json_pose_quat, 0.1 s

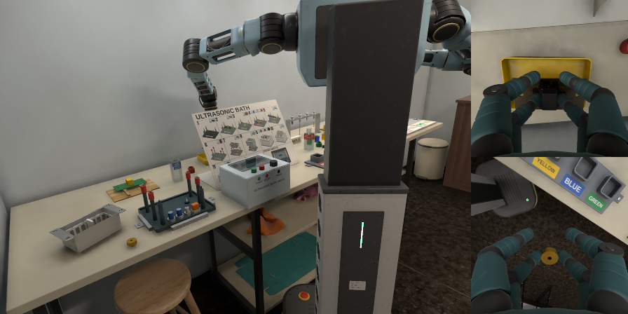R 329 -168 211, 0 0 -100, 96 -26 0, 40, tips 18 -28 131, 19 28 131, -19 19 133, -19 -19 133. L 379 503 89, -13 -10 -99, -61 79 0, 23, tips 18 20 131, 19 -20 131, -19 -17 134, -19 17 133. Base. Camera -881 230 453, 94 14 -32, 13 -99 -7
{"right": {"position": [0.329, -0.168, 0.211], "rotation": [0.000, 0.795, 0.606, -0.001], "gripper": 0.040, "thumb": [0.018, -0.028, 0.131], "index": [0.019, 0.028, 0.131], "middle": [-0.019, 0.019, 0.133], "ring": [-0.019, -0.019, 0.133]}, "left": {"position": [0.379, 0.503, 0.089], "rotation": [0.080, 0.320, -0.944, 0.026], "gripper": 0.023, "thumb": [0.018, 0.020, 0.131], "index": [0.019, -0.020, 0.131], "middle": [-0.019, -0.017, 0.134], "ring": [-0.019, 0.017, 0.133]}, "base": [0.000, 0.000, 0.000]}

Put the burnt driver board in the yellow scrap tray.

{"right": {"middle": [-0.019, 0.013, 0.132], "ring": [-0.019, -0.013, 0.132]}, "left": {"position": [0.382, 0.501, 0.076], "middle": [-0.019, -0.008, 0.131], "ring": [-0.019, 0.008, 0.131]}}
